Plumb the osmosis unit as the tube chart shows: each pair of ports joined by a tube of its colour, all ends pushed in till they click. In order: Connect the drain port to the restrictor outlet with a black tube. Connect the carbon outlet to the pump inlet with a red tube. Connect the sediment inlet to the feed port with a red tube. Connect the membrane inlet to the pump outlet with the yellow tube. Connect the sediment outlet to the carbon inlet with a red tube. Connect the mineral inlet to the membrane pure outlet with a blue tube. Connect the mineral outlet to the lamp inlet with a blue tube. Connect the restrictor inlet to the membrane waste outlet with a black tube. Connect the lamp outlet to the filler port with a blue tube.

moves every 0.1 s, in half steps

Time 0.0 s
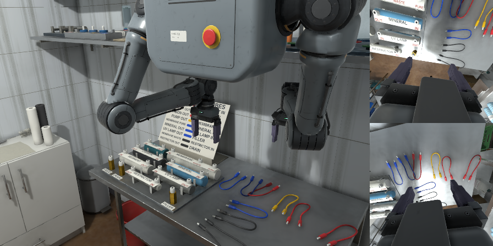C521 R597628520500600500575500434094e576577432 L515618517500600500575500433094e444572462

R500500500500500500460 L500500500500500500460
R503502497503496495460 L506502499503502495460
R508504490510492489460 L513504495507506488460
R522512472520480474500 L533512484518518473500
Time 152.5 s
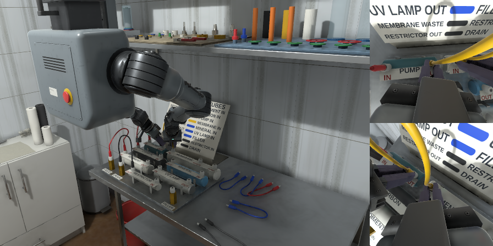C521 R476669612496580560600500506012e507579508 L462671625547583531555500417012e356591588

R503498495496500499510
R501498496496500499507
hold
hold
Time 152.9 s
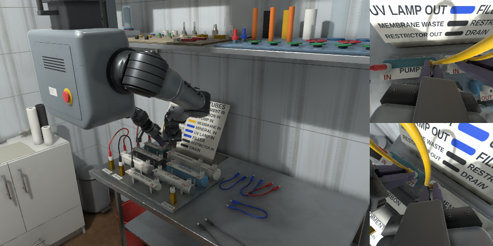C521 R476669612497580560600500505017e507578509 L462671625546583532556501417012e357591588

hold
R502500500
hold
R500504500
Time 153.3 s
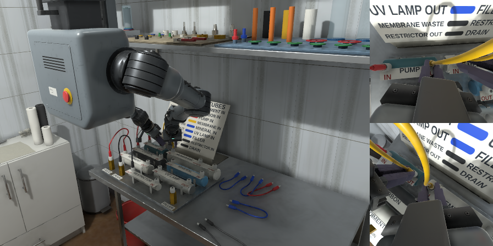C521 R476668612497581559600500506019e507578509 L462671624546583532556501417012e357591588

hold
R500504500498500499500
R500504502498500499481
hold
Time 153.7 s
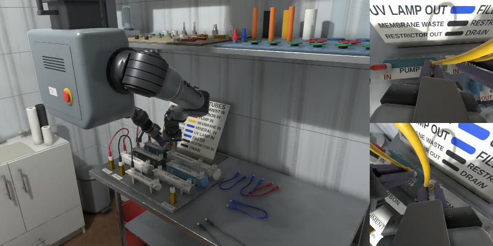C521 R476669612497582558600500506019e506578509 L462671624546583532556501417012e357591588

hold
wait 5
R500504500
R500508500
R500516498
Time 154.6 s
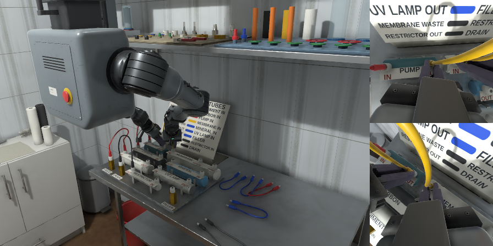C521 R476669612497582558600500506012e505578509 L462671624546583532556501417012e357591588

R501526498498500500500
R500538492496498499500
R501546485494500500500 L500500500
R500548482489500499500
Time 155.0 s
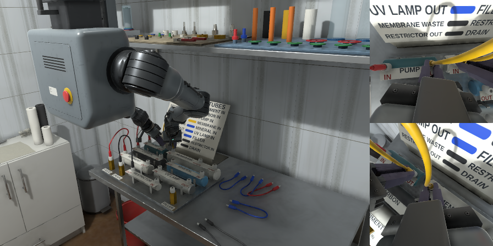C521 R476669612497581559600500506012e506579509 L462671624546583532556501417012e357591587

R501550479
hold
hold
L497502495500500500500
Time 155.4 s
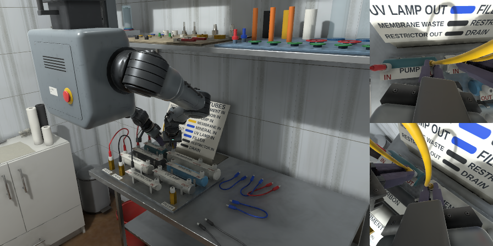C521 R476670612497580559600500506012e506579508 L462671625546583531556501417012e357591587

hold
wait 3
R500536484489500499500 L499502496500500500510
R501524489 L499502496500500500507
R500512494492500500500 L500498498
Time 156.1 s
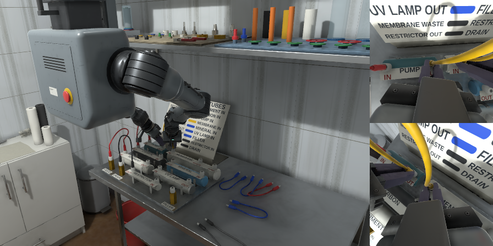C521 R476670612497581559600500506012e506579509 L462671624546583532556501417012e357591587

R501502498496500499500 L500494502501500498500
R502498500 L503492503
L500494502
hold
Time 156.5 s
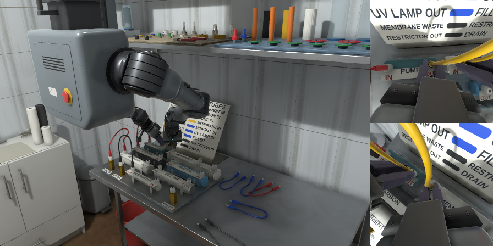C521 R476670612497581558600500506012e506579509 L462670625547582532556501417019e356591588

hold
L502500500500500500481
hold
hold
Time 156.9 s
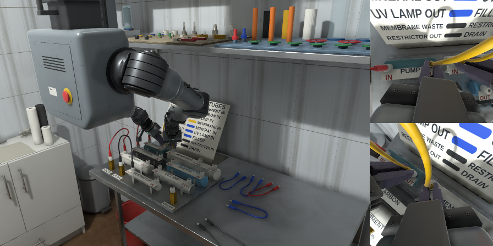C521 R476670612497581558600500506012e505579509 L462670625547582532556501417012e356591588

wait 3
L500502502
L500506502
L500514502
L498522500
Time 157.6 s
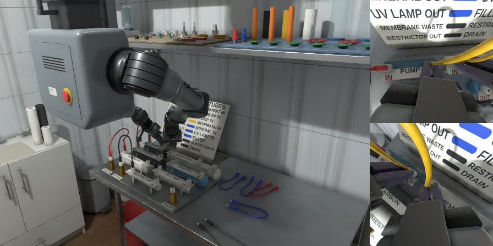C521 R476670612497581558600500506012e505579509 L462670625548582532556500417011e356591588

L495532497499500502500
L492540492497500505500
L489544490496500507500
L489544488
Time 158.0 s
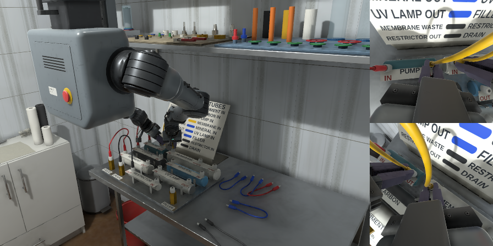C521 R476670612497581558600500506012e505579509 L462670625549581533556500417012e355591587

L489544488494500510500
hold
hold
L492532492496500507500
L495522495498500507500
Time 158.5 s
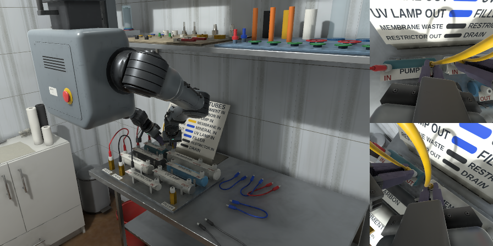C521 R476670612497581558600500506012e506579509 L462670625549581533556500417012e355591587

L498512499
L500502500499502504500
L500500502
L500500502500500500510
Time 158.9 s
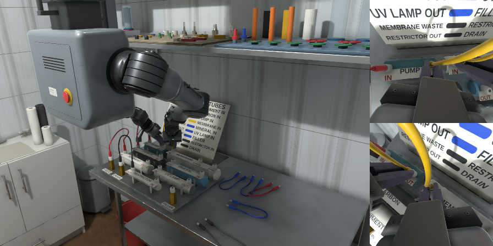C521 R476670612497581558600500506012e506579509 L462670625547582532555501417011e356591587

L500500502500500500508
hold
hold
L500500500
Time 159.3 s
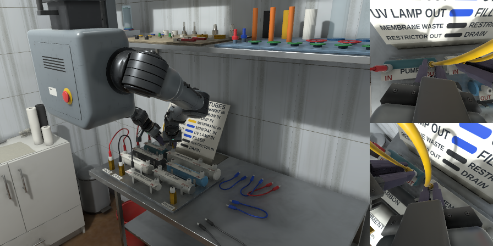C521 R476670612497581558600500506012e505579509 L462670625547582532555500417022e356591587

hold
hold
L502498500
L502498500500500500479
L500498502
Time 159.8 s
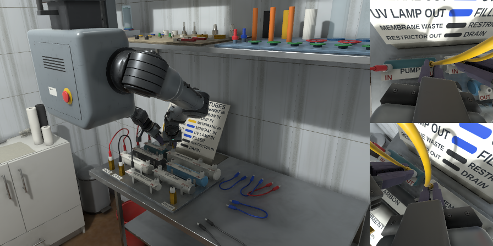C521 R476670612497581558600500506012e505579509 L462670625547582532555501417013e356591587

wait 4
L500502502
L500504502
L500514502
L500522500
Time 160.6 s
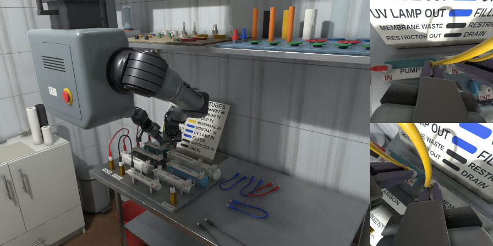C521 R476670612497581558600500506012e505579509 L462670625548582532555500417011e356591587

L495532497499500502500
L492542492498500507500
L489546488496498509500
L488548486494500510500
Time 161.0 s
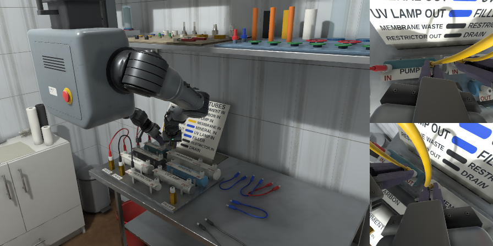C521 R476670612497581558600500506012e505579509 L462670625549581533556500417012e355591587

hold
hold
hold
L489532490496500507500
L494522493
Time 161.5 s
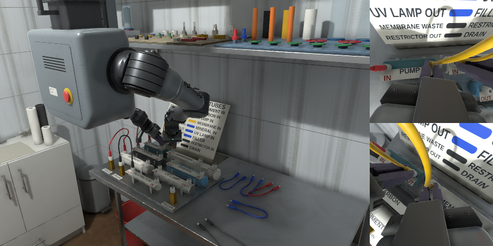C521 R476670612497581558600500506012e506579509 L462670625549581533556500417011e355591587

L497512497497500505500
L500502500
L500500502500500502500
L500500502500500502510
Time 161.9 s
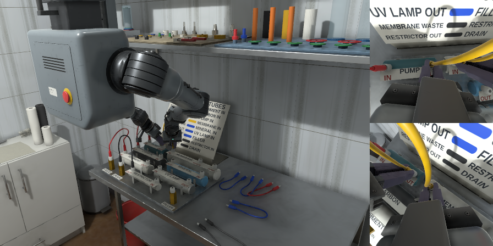C521 R476670612497581558600500506012e505579509 L462670625547582532556500417011e356592587

L500500502500500500508
hold
hold
hold
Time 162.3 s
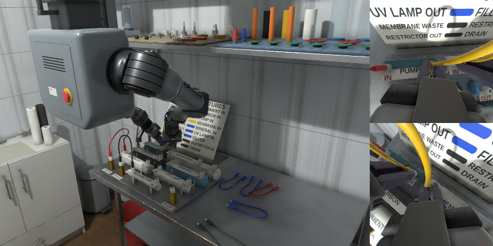C521 R476670612497581558600500506012e505579509 L462670625547582532556500417019e356592587

hold
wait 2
L502498500
L500496500
L500496500
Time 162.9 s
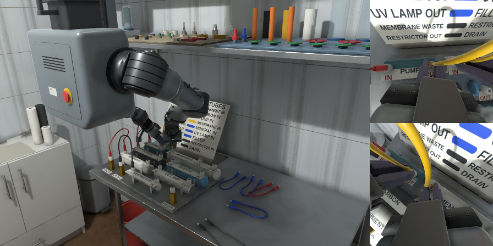C521 R476670612497581558600500506012e505579509 L462670625547582532556500417019e356591587

L500498500
hold
L500500502500500500481
hold
L502500500
hold
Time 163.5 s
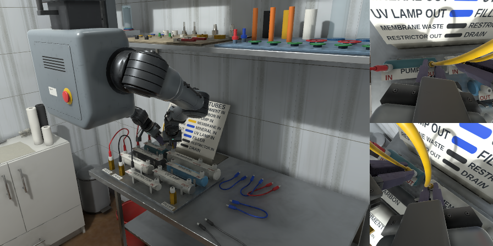C521 R476670612497581558600500506012e505579509 L462670625547582532556500417017e356591587

hold
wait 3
L500502502
L500506502
L500514502e505498503
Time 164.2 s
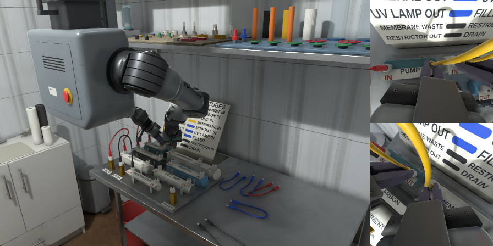C521 R476670612497582558600500506012e505579509 L462670625548582532556500417011e356591587

L498524500500500502500
L495534495499500504500
L491544490498500507500
L489546488496500507500
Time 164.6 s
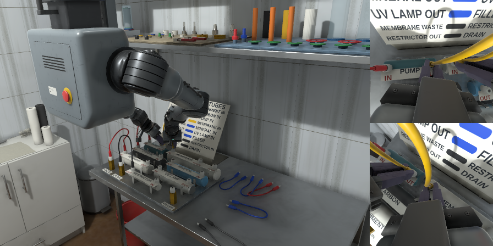C521 R476670612497582558600500506012e505579509 L462670625549581533556500417012e355591587

L486548485494500510500
hold
hold
R502500500 L489534488494502508500
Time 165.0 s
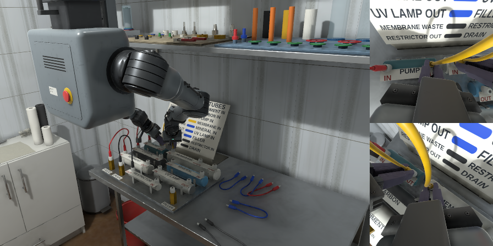C521 R476670612497582558600500506012e505579509 L462670625549581533556500417012e355591587

R502504500 L494524491496502507500
R501514498 L497514495
R501524496498500499500 L500504498497502505500
R501536489496500499500 L500502500
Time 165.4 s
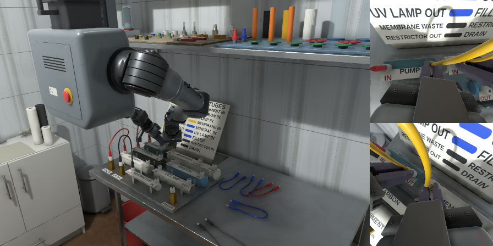C521 R476670612497581558600500506012e505579509 L462670625548582532555500417011e356591587

R500546484494500500500 L500502500500500500500
R501550479489500499500
R501552477
hold
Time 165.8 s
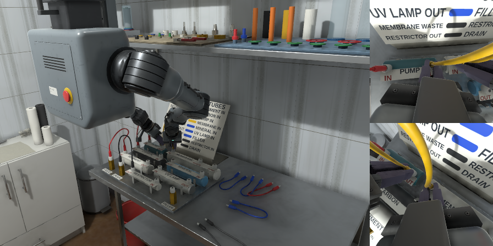C521 R476671612497581559600500505012e505580508 L462670625548582532555500417011e356591587

hold
R500530484489498499500 L500500500
R501518487491498498500 L500498500
R500506494494500500500 L500496500
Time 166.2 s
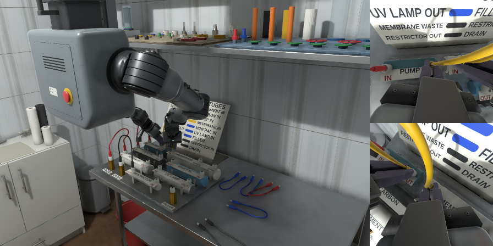C521 R476671612497581559600500506012e505580508 L462670625548582532555500417011e356591587

R501494498496500499500e498486509 L500494500
R500492498
hold
hold
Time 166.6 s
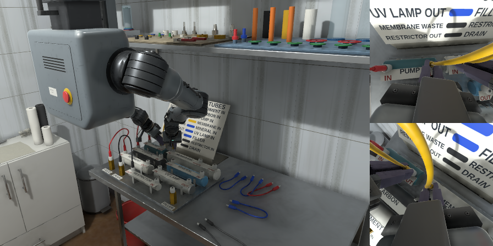C521 R476671612497582557600500506012e504579509 L462670625547582532555500417011e356591588

R501494498500500500518 L500496500500500500519
R501496498
hold
hold
R498502500
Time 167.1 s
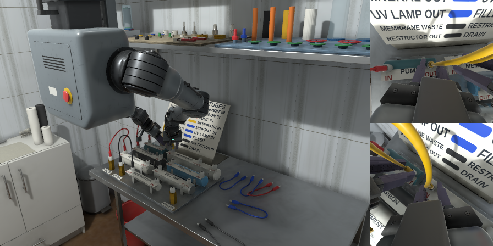C521 R477670612497582558600500506030e505579509 L462669625547582532555500417030e356591588

R498502500
L500502500
hold
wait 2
R500498498 L500498498
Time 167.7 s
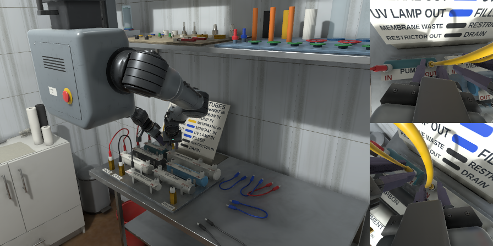C521 R476670612497582557600500506030e505579509 L462670625547582532555500417030e356591588

R500492494 L495492497
R501480485 L488480493
R501470479500500500497 L483470488500500500506
R502464475500500502497 L480468484
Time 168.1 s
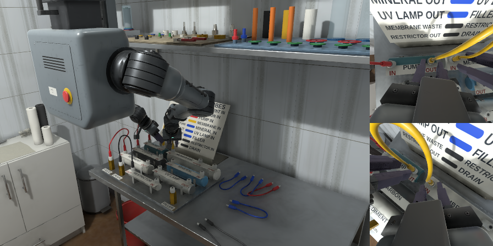C521 R477665608497582557600500506030e510577507 L459665623547582532556500417030e353589588

R499462471500500506497 L481472482
R493458463496498517500 L488486476
R489452455495498530500e558488461 L492504469
R487444448494500543500e564490449 L497518462
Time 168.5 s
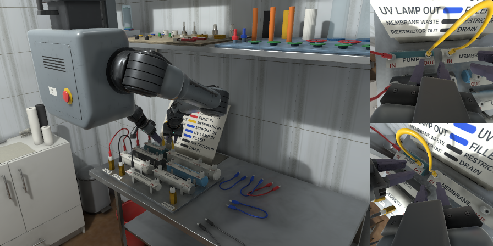C521 R475655599483581556598516506027e522575500 L456663617547582532555500417036e348587587

R483444447494500549500 L500520459500504500500
R485456456492498551500 L509516452499514504500
R492472469494496549500 L514512447496526509500
R515484469499490537500 L524506440496540509500
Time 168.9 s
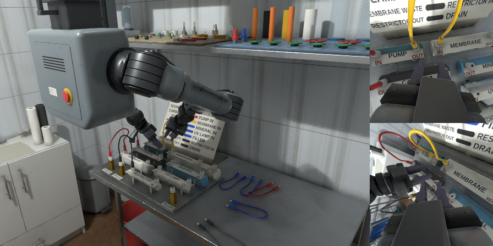C521 R473646590454573551586550506027e531576489 L459666606548585524543501410036e349589586

R541494457507482519500 L530504431494550510500
R569500440515474492500 L533502426492554510500e544500518
R589502428521468470500 L534500428494556508500
R601502425524464455500e555448433 L534500428493556504500
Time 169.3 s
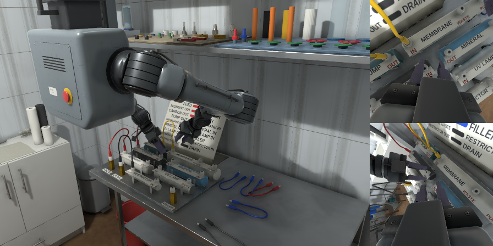C521 R489646577451572550587538530027e541573475 L466666590548588500502498400036e357589589

R602506423522462447500e550442436 L531502424492556502500
R602504423520460439500e542444438 L531500426492556500500
R604504423516460432500e534448438 L529498427491556496500
R606504422513458429500e528448439 L531498426490554492500
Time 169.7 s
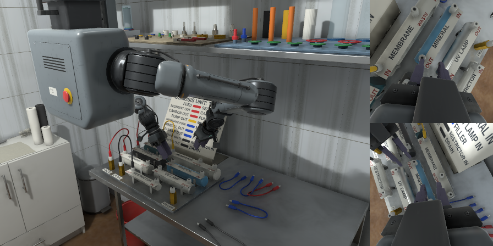C521 R512647560474583550581490559027e551561461 L473666574544586474461493408036e368591591

R605504425511456427500e522454439 L531498426491554490500
R607502424506456426500e516460440 L531498426491554488500
R606500422502456425500e512462439 L529496427490554484500
R606500422496456425500e508468440 L529496427487552483500
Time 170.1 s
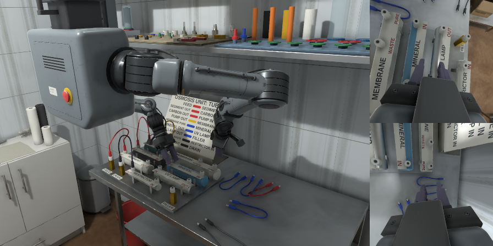C521 R536647543506587550540452579027e555551447 L479666557537579451426493433036e381592590

R606500422492456426500e502476442 L529496427487550481500
R609504426486456425500e501480446 L531494433489542480500
R610510427482458426500e498488451 L528492437490534484500
R614528437478462427500e495512456 L526476456493522489500
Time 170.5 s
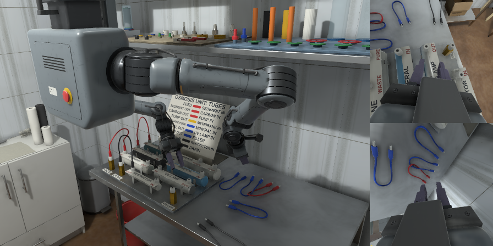C521 R560649526538580547485455588027e555547435 L486664543530570435409499458036e394593588

R620548445476464428500e492534477 L529456476497510495500
R621564456473468433500e490552494 L528436497
R617570467474474438500e485572508 L528422505
R597576484482484451500e483578533 L527420510
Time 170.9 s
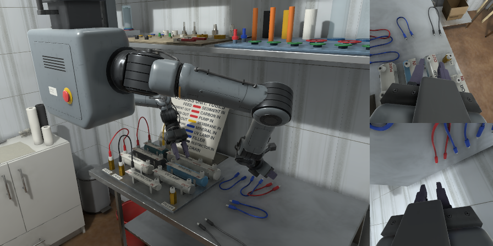C521 R586663517563564543452489587027e553558433 L492649542529569434408500460036e399590590

R569578504491492463500e480580550 L522430507
R543570522499496471500e474582560 L516454506
R523562527503498479500 L509476502
R510544522503500487500 L504490499
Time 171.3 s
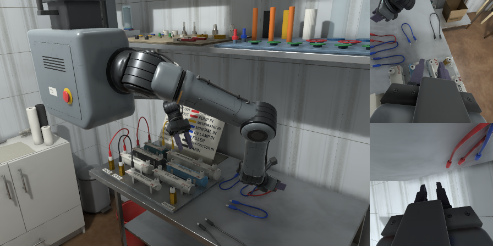C521 R595677521574551544448501586027e548574444 L495640543529569434408500460036e402586592

R504524516503500495500
L500500500
R499502504
hold
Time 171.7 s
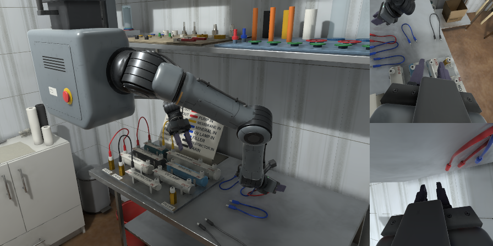C521 R596679522574550545448500586027e546578448 L495640543529569434408500460036e402586592

hold
hold
hold
B500504500
B500516500
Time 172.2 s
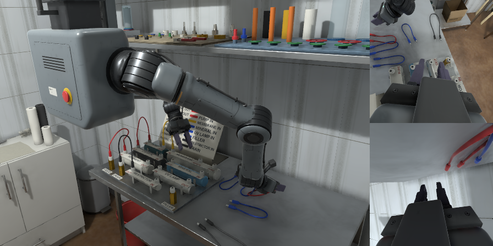C521 R595679522574550545448500586027e545578448 L495640543529569434408500460036e402586592

B500530500
B499537500
B499531500
R503500497500500498500 B500516500
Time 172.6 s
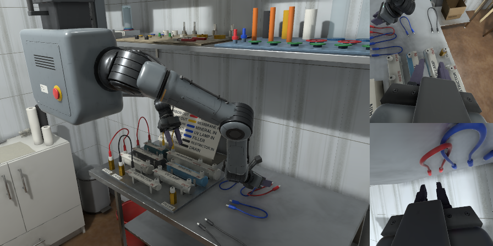C521 R583679533574550545448500586027e535578457 L483640554529569434408500460036e391586601

hold
hold
R500500498
hold
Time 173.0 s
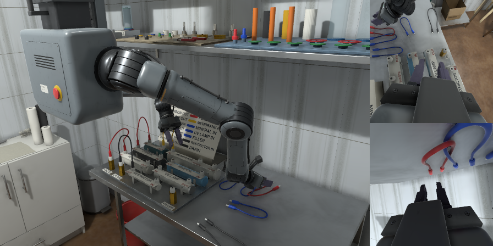C521 R585679532574550545448500585027e535578458 L484640553529569434408500460036e391586602

hold
hold
R505504503
R512510507500502500500
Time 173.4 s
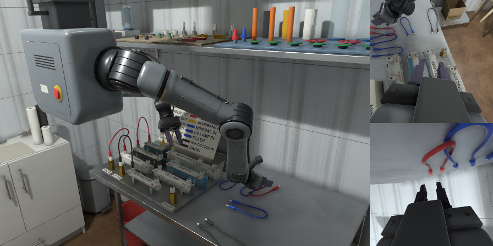C521 R586679532575550545448501586027e534578458 L484640553529569434408500460036e391586602

R527522518500504500500
R542532527502506500500
R548538529501506498500
R546540528500506498500
